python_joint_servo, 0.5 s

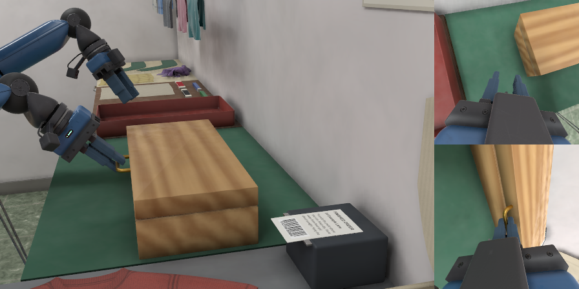R joints -27 -26 120 -24 -53 -57, 418 -127 851, 74 1 -68, 68 2 74, 8. L joints 7 -12 128 18 -86 -29, 456 192 916, 52 -25 -82, -43 -90 1, 33. Torso joints 692. Base. Camera 453 -1056 1177, 17 94 -31, 98 -19 -3
right.servo_j([-0.463, -0.446, 2.099, -0.417, -0.925, -1.001])
right.gripper.move(0.008)
left.servo_j([0.120, -0.206, 2.228, 0.314, -1.493, -0.498])
left.gripper.move(0.033)
torso.move(0.692)
base.move(0.000, 0.000, 0.000)

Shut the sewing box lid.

right.servo_j([-0.405, -0.366, 2.042, -0.374, -0.917, -1.066])
right.gripper.move(0.000)
left.servo_j([0.119, -0.203, 2.222, 0.314, -1.493, -0.497])
